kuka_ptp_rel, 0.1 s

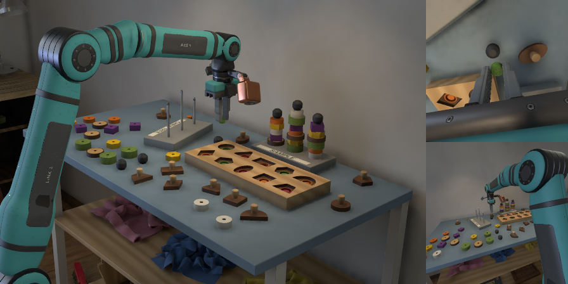R joints -28 16 85 0 79 93, 724 358 916, 0 0 -100, 91 42 0, 19. Camera 119 -1398 1512, 29 89 -34, 95 -31 1

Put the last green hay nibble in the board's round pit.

PTP_REL {A1 1.45, A2 -1.25, A3 1.97, A4 0.00, A5 -0.72, A6 -1.45}
GRIP(15.9)
